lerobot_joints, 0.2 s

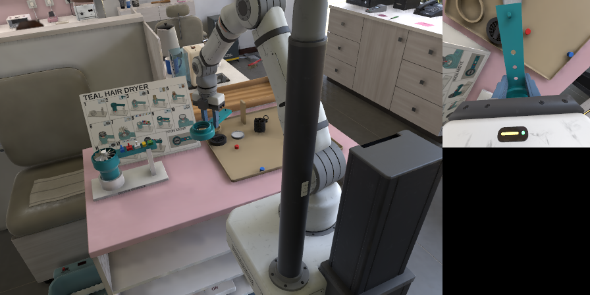R joints -10 27 106 0 47 65, 560 89 161, -1 -1 -100, -81 -58 1, 35. Torso joints 562. Base. Camera -456 427 771, 78 -28 -56, -38 -92 -6
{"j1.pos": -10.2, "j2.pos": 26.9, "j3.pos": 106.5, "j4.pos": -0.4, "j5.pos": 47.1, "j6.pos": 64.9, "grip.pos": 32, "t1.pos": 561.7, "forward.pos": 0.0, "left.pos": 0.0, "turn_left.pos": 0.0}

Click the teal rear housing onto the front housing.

{"j1.pos": -16.3, "j2.pos": 26.9, "j3.pos": 104.4, "j4.pos": 0.2, "j5.pos": 49.3, "j6.pos": 77.0, "grip.pos": 22, "t1.pos": 561.8, "forward.pos": 0.1, "left.pos": 0.0, "turn_left.pos": 0.0}
